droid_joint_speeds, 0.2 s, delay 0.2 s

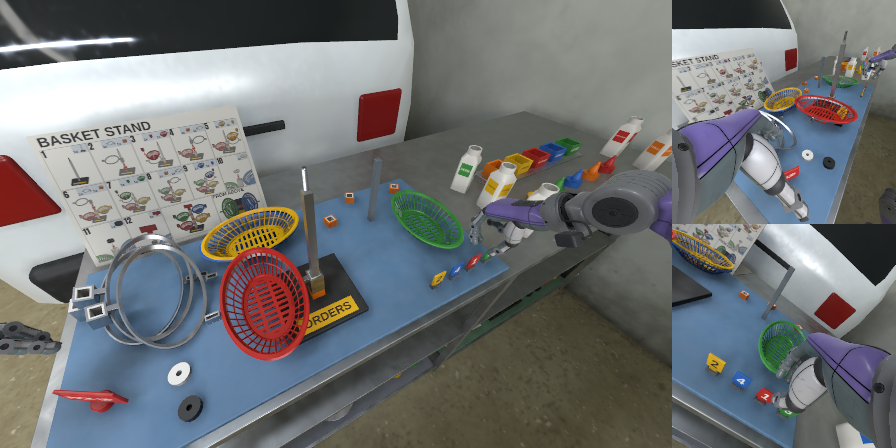R joints 63 93 -51 111 81 -33 6, 467 -391 878, 5 2 -100, 96 28 5, 21, tips 15 29 124, 24 65 125, 6 65 125, -10 40 66. L joints 83 116 -75 124 142 -41 -31, 315 331 949, -17 -47 -87, -94 35 0, 96, tips 15 12 123, 21 -106 124, 4 -106 125, -13 -107 122. Torso joints 389. Base. Head -11 44. Camera 180 -16 1273, 71 -14 -69, -19 -98 0

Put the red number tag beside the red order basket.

[-0.10, -0.09, -0.08, -0.08, -0.15, 0.14, 0.04, 0.80, 0.000, 0.000, 0.000, 0.000, 0.000, 0.000, 0.000, 0.000, 0.000, 0.000, 0.000, 0.000, 0.00, 0.00, 0.00, 0.00, 0.00, 0.00, 0.00, 0.00, 0.000, 0.000, 0.000, 0.000, 0.000, 0.000, 0.000, 0.000, 0.000, 0.000, 0.000, 0.000, 0.000, 0.000, 0.000, 0.00, 0.00, 0.00]
